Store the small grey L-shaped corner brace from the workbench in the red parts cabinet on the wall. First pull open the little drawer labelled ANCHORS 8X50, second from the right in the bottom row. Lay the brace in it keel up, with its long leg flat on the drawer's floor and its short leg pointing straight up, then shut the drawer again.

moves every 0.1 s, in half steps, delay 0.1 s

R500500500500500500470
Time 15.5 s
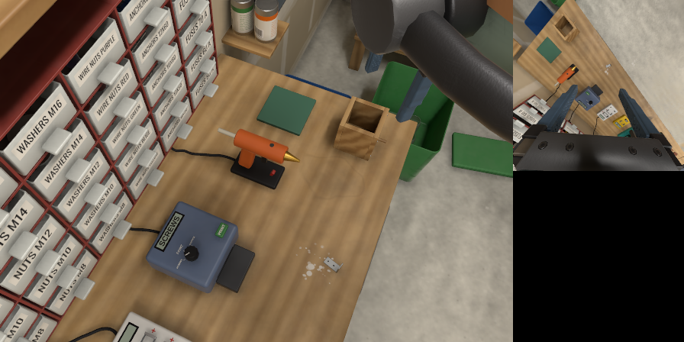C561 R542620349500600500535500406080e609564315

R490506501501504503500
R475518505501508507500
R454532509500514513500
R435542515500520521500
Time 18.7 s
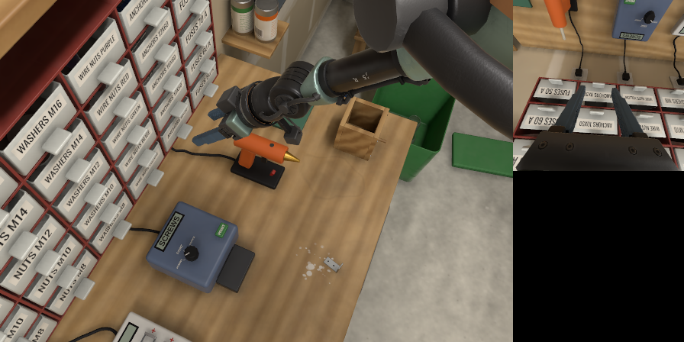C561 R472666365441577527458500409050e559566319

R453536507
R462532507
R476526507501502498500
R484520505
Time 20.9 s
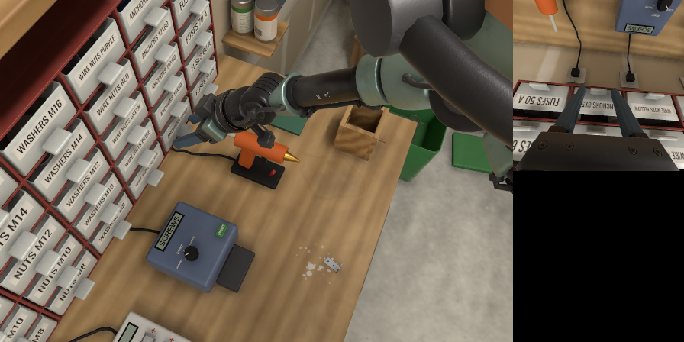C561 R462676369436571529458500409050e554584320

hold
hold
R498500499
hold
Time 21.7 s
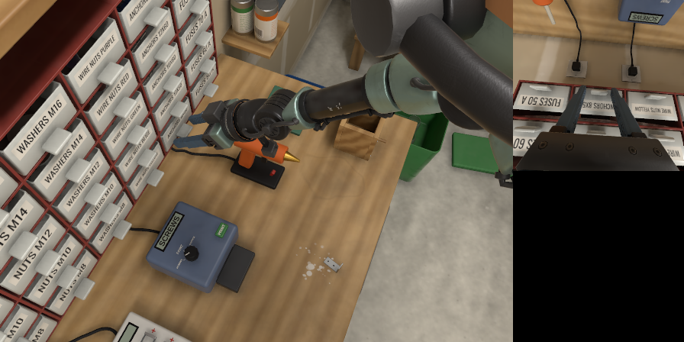C561 R462676369432566532458500409033e555584321

hold
R507500499
R520500493
R540500485
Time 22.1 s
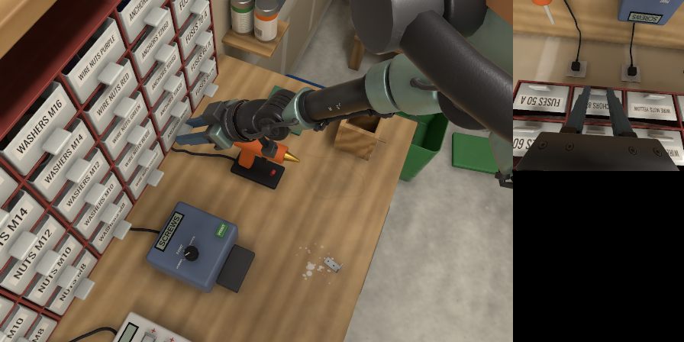C561 R463676369432566532458500409031e555582321

R556500476e536470508
R567502473e552476512
R571502470e558476511
R571502470e561482510
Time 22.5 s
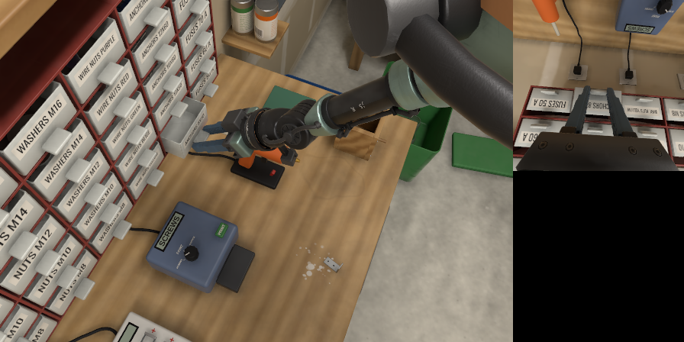C561 R472676365432566532458500409031e562578322

R567502473e560484507
R555502478e552492505
R541502483e539496503
R526502489e524498502
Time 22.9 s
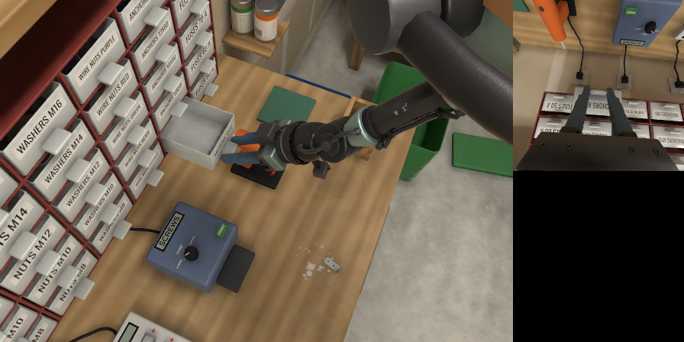C561 R486676358432566532458500409031e575575324

hold
hold
hold
R505502498498500499513
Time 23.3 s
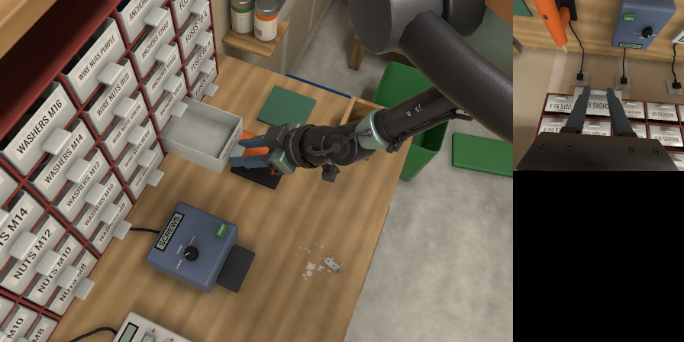C561 R488676358432566532458500409031e577575324

hold
hold
R500500500
R506508497
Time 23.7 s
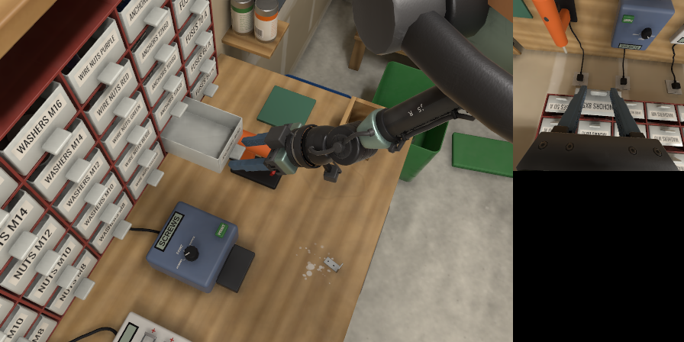C561 R489676357432566532458500409044e577575324

R518520492e523518503
R534532487500494496500e538530505
R547540480502486492500e544532503
R553544474503478490500e547530501
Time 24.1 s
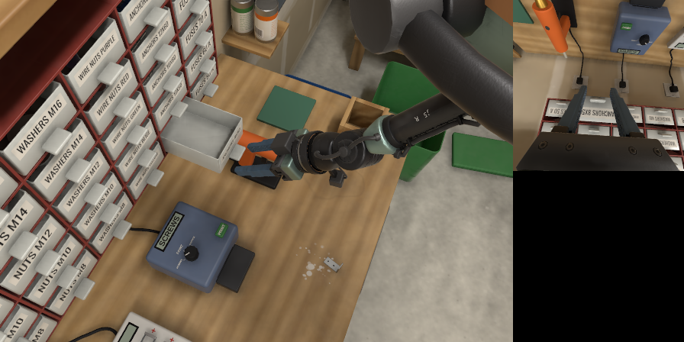C561 R494681355433568530460501408044e584580325

R555544473502472488500e551528498
R557542474502468483500
R560542473502468483500
R560542473504468484500
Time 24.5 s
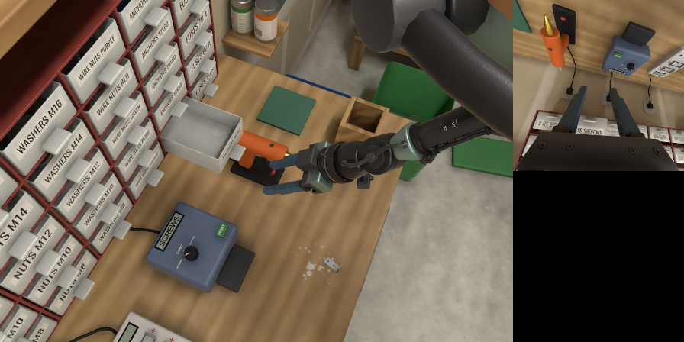C561 R506691349435574517482506402044e595586324

R559542475504468484500
R559540475502468483500
R560540473502468483500e533528490
R559542475504468484500
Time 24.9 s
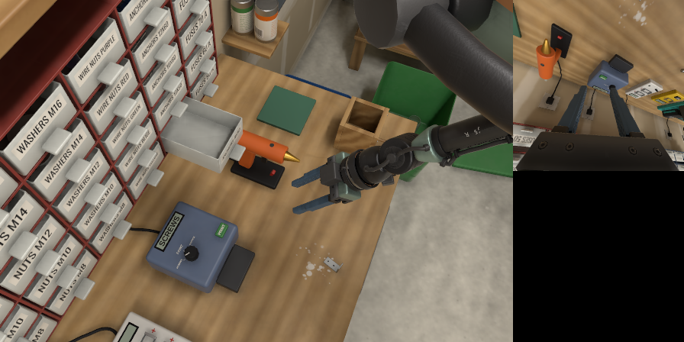C561 R520700343442581503507509401044e603592322

R562542474504468484500
R561540476502468483500
R559544475502468483500
R556548476502470483500
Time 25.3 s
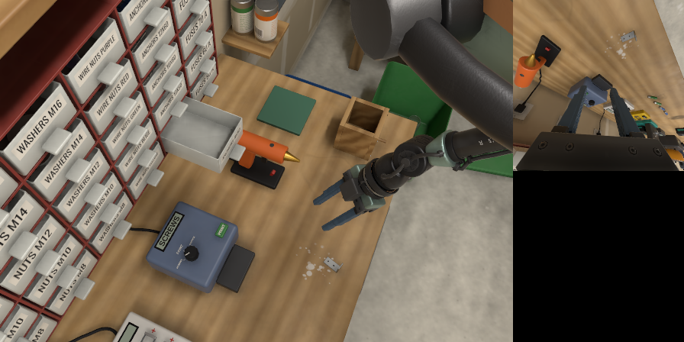C561 R531708338451587494530510405044e606595320

R552550476504470484500
R546554475504468484500e492532498
R542558477502468483500e495544493
R535562478502468483500e491552491
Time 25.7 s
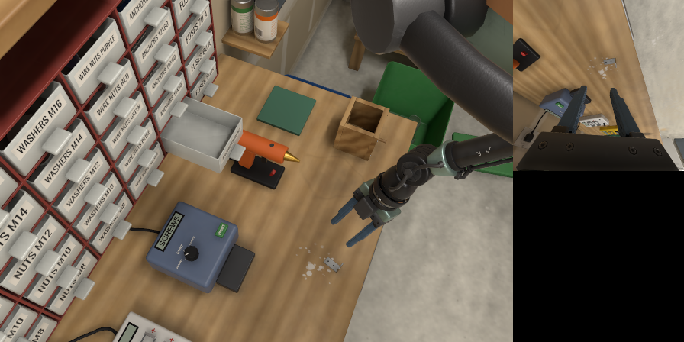C561 R543719333465593486553507415044e606601320

R525566479504468484500e482558491
R514562483503472486500e479556489
R504548488503478490500e478546490
R499530493502486492500e483530493
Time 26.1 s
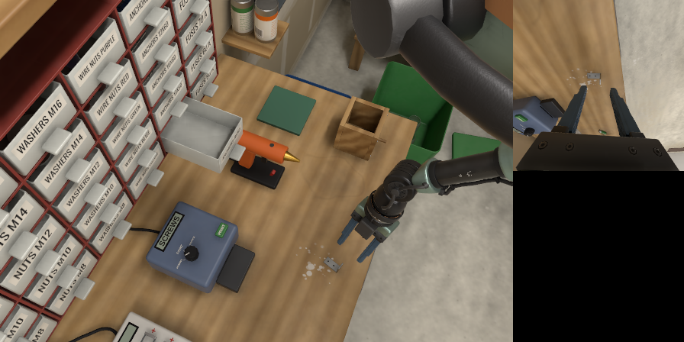C561 R549734328481596481573501432044e602615317

hold
hold
hold
hold
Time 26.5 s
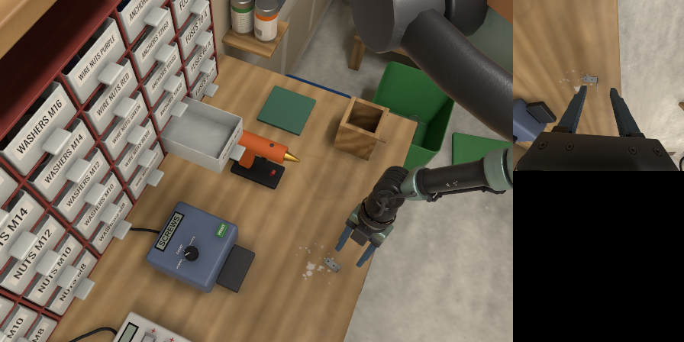C561 R549737327485597481576499435044e601617317

R494518494e499522490
R488538489501500503500e495546479
R486550488e495560468
R486554488499502502500e486560467
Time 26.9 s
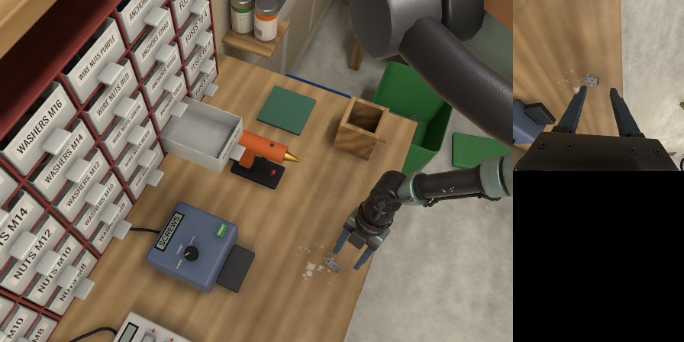C561 R547741326484597481576500435044e600622314

R490546490499502502500
R494530494
R497514496
R500504500
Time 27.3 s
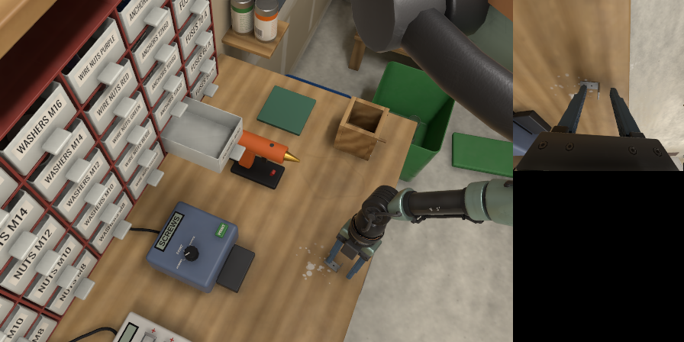C561 R545751324483597480575500434044e597632309

hold
hold
R500500500500500500460
R500500500500500500460
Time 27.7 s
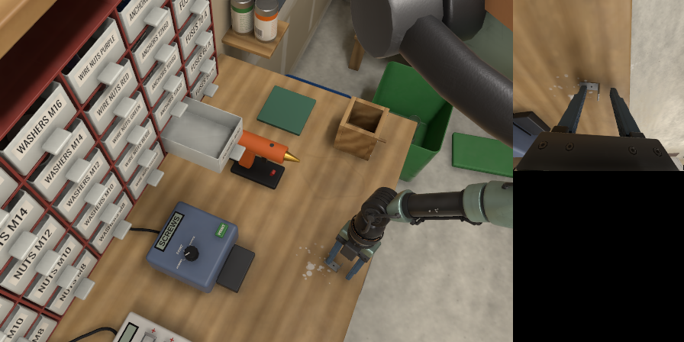C561 R545751324483597481575500434044e597632309

R500500500500500500461
hold
hold
hold
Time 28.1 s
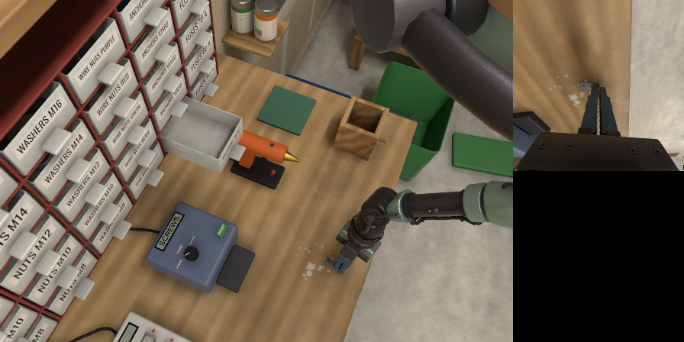C561 R545751324483597481575500434002e597632309

R500496500
R500478500500504500500
R499456502500510500500
R495430504500516500500
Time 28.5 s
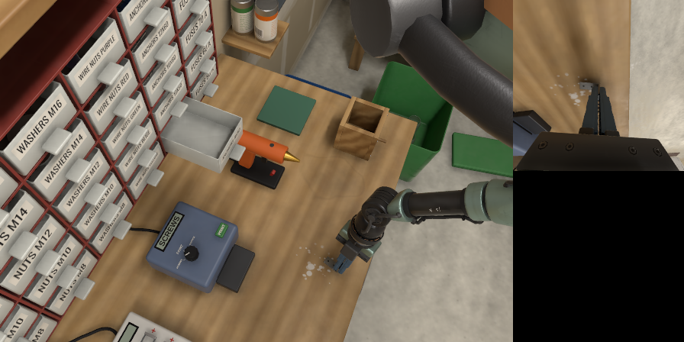C561 R545748324482597481574500433002e600628311

R491408504500520500500
R482398508499522502500e536430522
R472396514497524501500e525436518
R460400519498524499500e508440518
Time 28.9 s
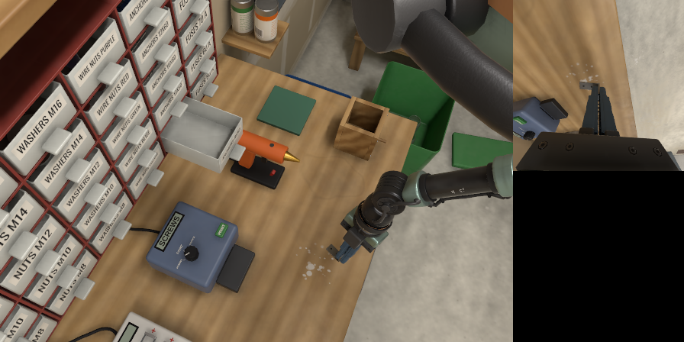C561 R543730325479597484564501423002e606616315

R454404523500524500500
R447408526500524500500
R446410528497524501500
R445410527497524501500
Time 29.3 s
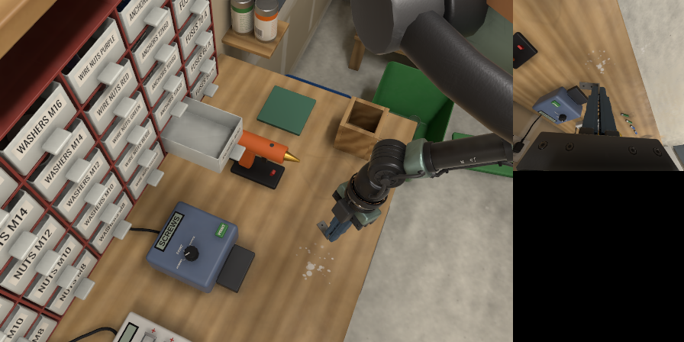C561 R531706331477597488547501412002e605600320

R444410529500522500500
R445410530500522500500
R446410528500524500500
R446410528500524500500
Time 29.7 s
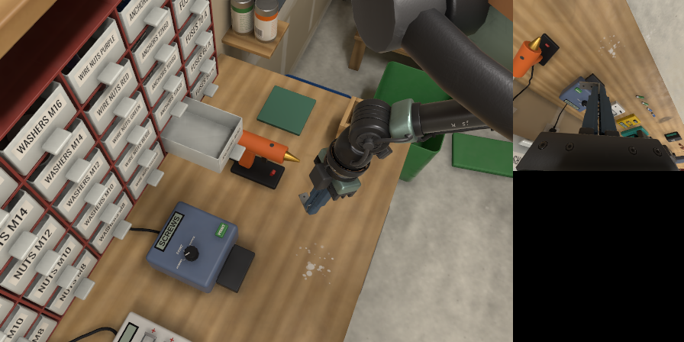C561 R521688337475597492533500405002e600592323

R444410529500524500500e469462506
R443412530500524500500e463466505
R439418533500524500500
R428428536500522500500
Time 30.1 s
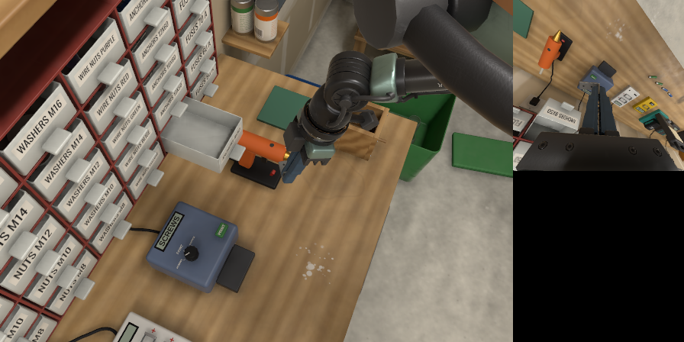C561 R507666344475597497512500401002e590580324

R421440541500522500500
R412460546502524501500
R408480548502524501500
R412502546502522501500
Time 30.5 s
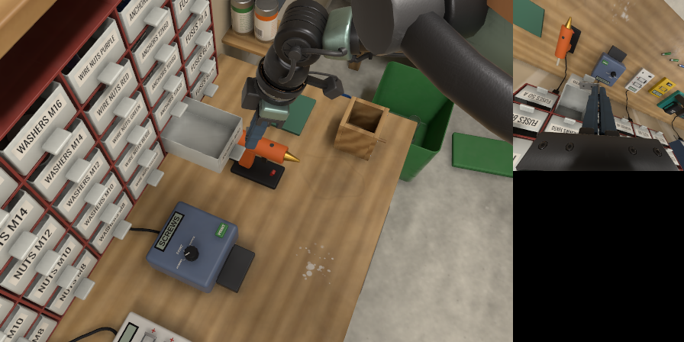C561 R491655352474597501497500400002e576578325

R424522541502520501500
R449548527502512501500
R473570517
R491572509
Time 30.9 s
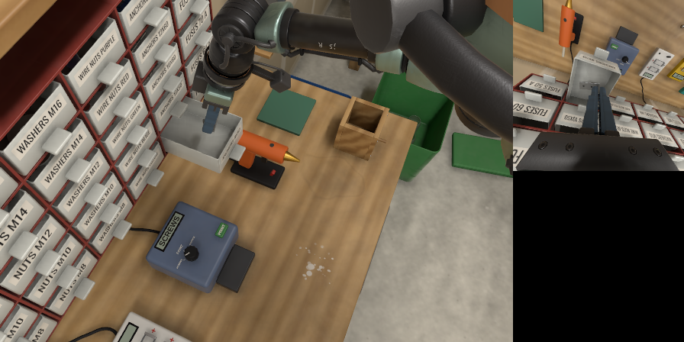C561 R474661360475597504483500402002e554588321

R498558504
R502540501
R502526501
hold
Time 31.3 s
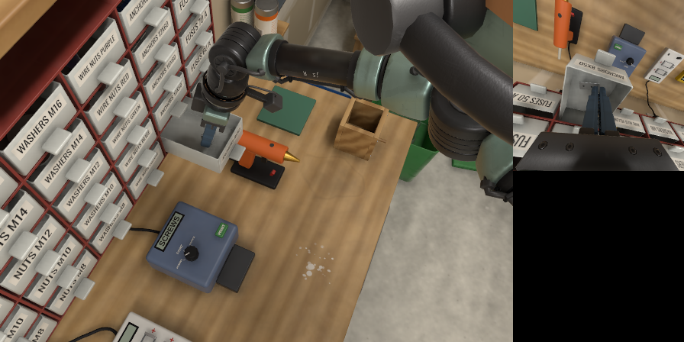C561 R474673361474597505483500402002e552593320

hold
R500500500
hold
R500500500500500500514
hold
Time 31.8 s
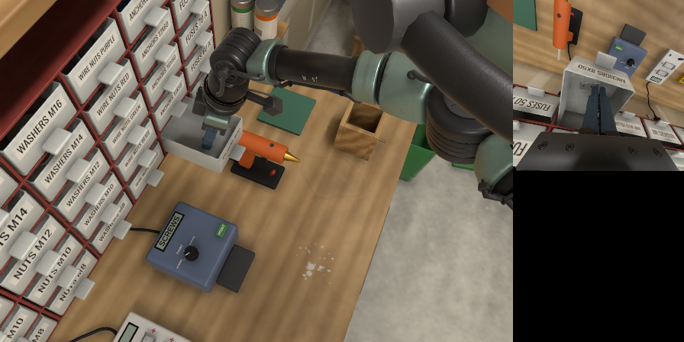C561 R474674361474597505483500401002e552593320

hold
hold
R500496500
R501478498502500505500
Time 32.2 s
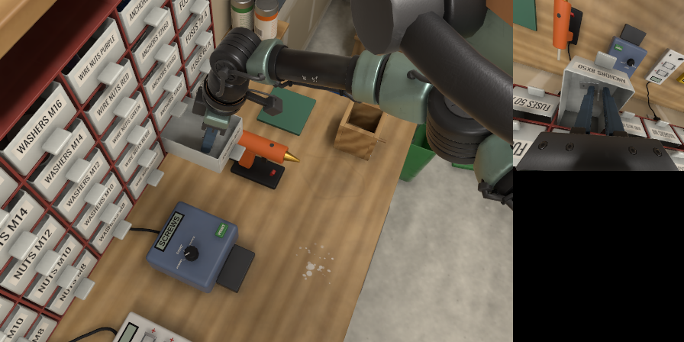C561 R474674361474597505483500401016e552593320

R504458497502500513500
R514442496502500517500
R525436488503500520500
R544452478504500522500
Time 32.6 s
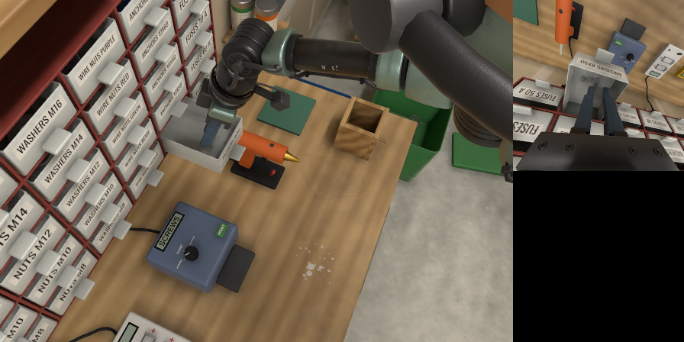C561 R475665361467594506483501401016e561588323

R561476467503498524500e608440506
R565502464502498522500e585428494
R557524470501500519500e562452490
R533544481501500519500e540498497
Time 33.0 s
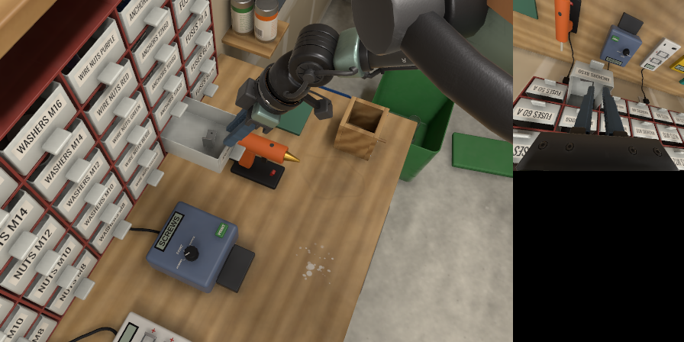C561 R487659355451587509483501401016e583575324

R506554494501498519500
R486544504501498514500
R479524509501500510500
R484508505502500505500
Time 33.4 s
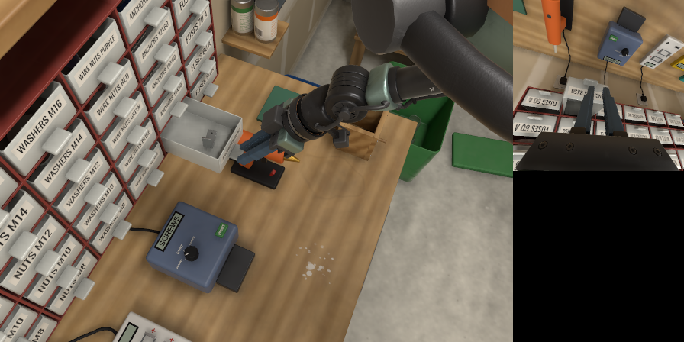C561 R490669353440579510483500401016e589579324

R495502502
hold
hold
R487500507
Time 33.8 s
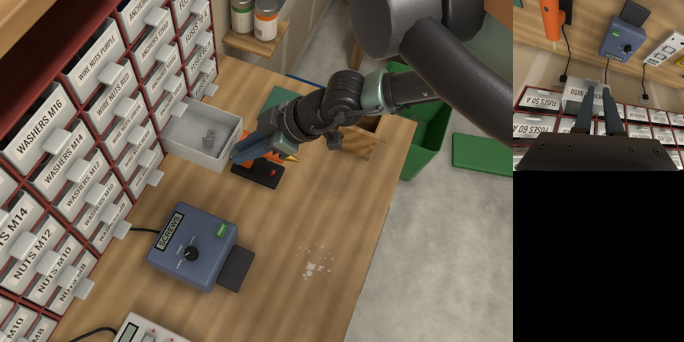C561 R488670353438578511483500401016e588581325

R473500513
R457500517
R440500527
R426500533
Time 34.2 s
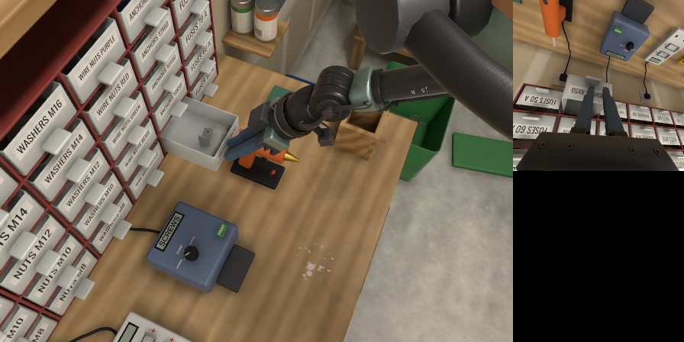C561 R483670356438578511483500401016e584584325

R419500536
R428500532
R440498527
R458498518
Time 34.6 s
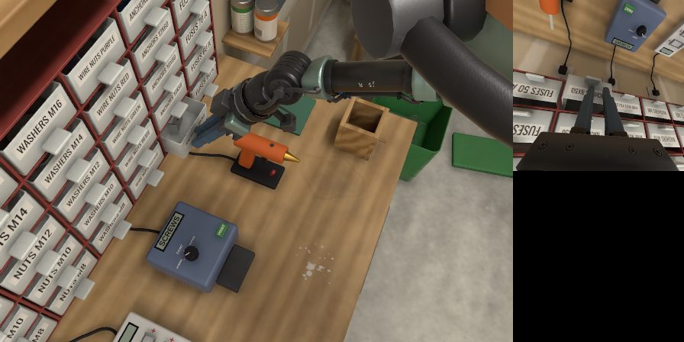C561 R467670363439578510483500401015e566594324

R471500512501500503500
R479500509
R486500506
R491500504
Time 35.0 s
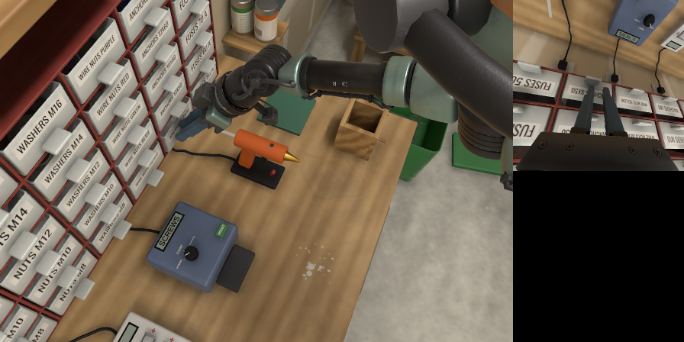C561 R461670366438578510483500401015e561596322

hold
hold
R509492496502500501540
R525484488502500501540
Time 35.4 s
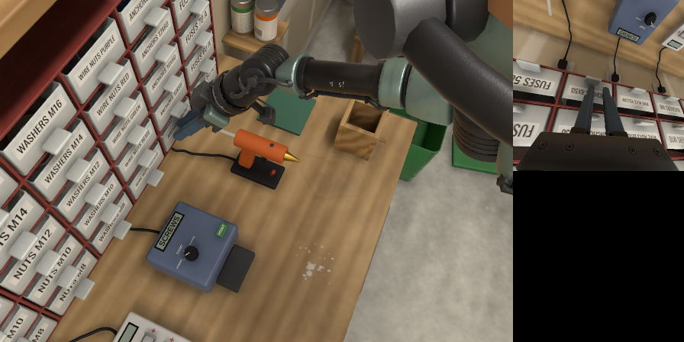C561 R461670366438578510483500401015e561596322

R545476479500500500540
R563470472500500500540
R568468471500500500533
R561472471
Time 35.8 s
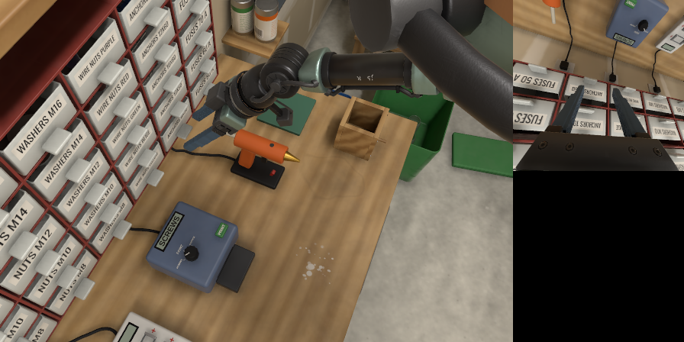C561 R470665362438578511483501401061e573587325

R545480479e553476499
R530488487e535488498
R514494491e517490498
Re504500500
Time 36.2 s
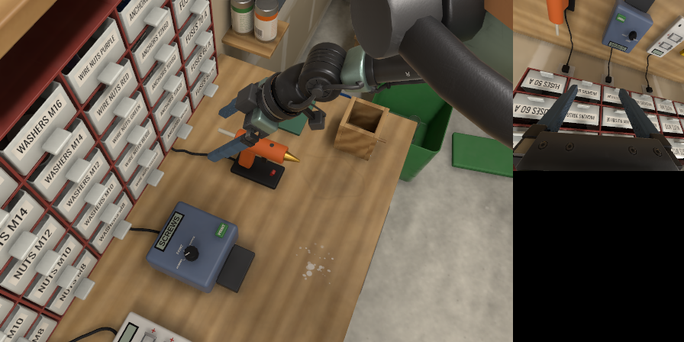C561 R481660357438578511483501401080e584579325

hold
hold
hold
hold
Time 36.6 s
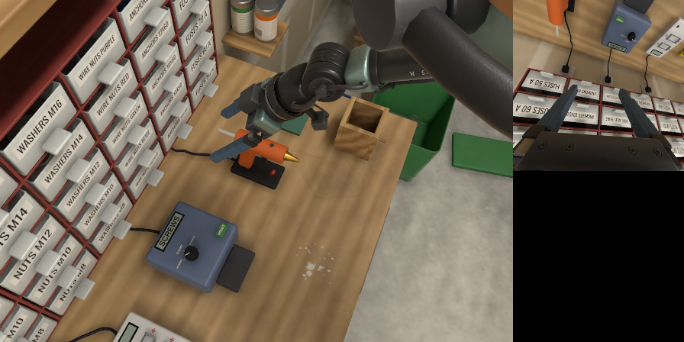C561 R481660357438578511483500401080e584580325

hold
hold
hold
hold
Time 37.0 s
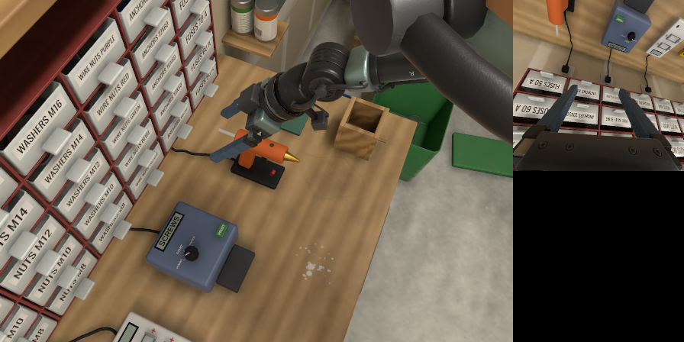C561 R481660357438578511483500401080e584580325

hold
hold
hold
hold
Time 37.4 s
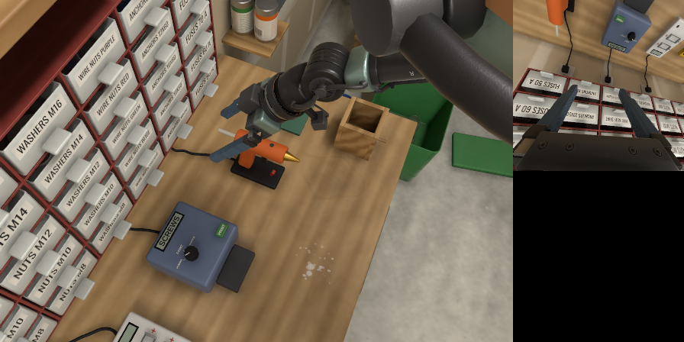C561 R481660357438578511483500401080e584580325

done
